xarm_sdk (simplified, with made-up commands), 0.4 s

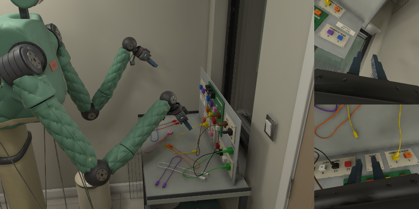R 801 -19 154, 54 7 -84, -13 99 0, 23. L 663 401 367, 72 8 -69, -30 93 -20, 24. Base. Camera 500 -1434 983, 8 90 -44, 99 -10 -2
right.set_servo_cartesian([801.4, -18.8, 153.6, 179.8, 33.1, -172.9])
right.set_gripper_position(181)
left.set_servo_cartesian([663.2, 401.5, 367.3, -163.6, 43.9, -150.5])
left.set_gripper_position(189)
base.move(0.0, 0.0, 0.0)

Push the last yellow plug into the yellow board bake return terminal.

right.set_servo_cartesian([797.6, -45.7, 146.9, 179.9, 33.0, -171.8])
left.set_servo_cartesian([663.2, 402.6, 366.8, -163.5, 43.9, -150.4])
base.move(0.0, -0.1, 0.0)
